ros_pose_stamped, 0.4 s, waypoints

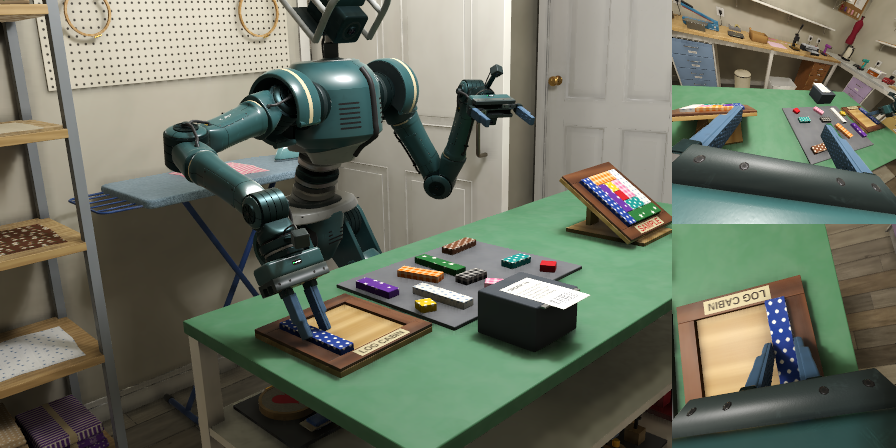R 478 -623 34, 49 -7 -87, -14 -99 0, 28. L 429 178 260, 78 -56 -28, -58 -82 5, 110. Base. Camera 1145 -1352 481, -62 74 -27, 78 63 -5
right_pose: {position: {x: 0.4779, y: -0.6227, z: 0.0342}, orientation: {x: 0.964, y: -0.068, z: 0.257, w: 0.017}}
right_gripper: {position: 0.0285}
left_pose: {position: {x: 0.4293, y: 0.1780, z: 0.2598}, orientation: {x: 0.767, y: -0.229, z: 0.566, w: 0.199}}
left_gripper: {position: 0.1100}
base: {forward: 0.0000, left: 0.0000, turn_left: 0.000}

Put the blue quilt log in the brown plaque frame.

right_pose: {position: {x: 0.4770, y: -0.6232, z: 0.0344}, orientation: {x: 0.964, y: -0.068, z: 0.256, w: 0.019}}
right_gripper: {position: 0.0386}
left_pose: {position: {x: 0.4292, y: 0.1780, z: 0.2600}, orientation: {x: 0.767, y: -0.229, z: 0.566, w: 0.199}}
base: {forward: -0.0001, left: -0.0001, turn_left: 0.000}
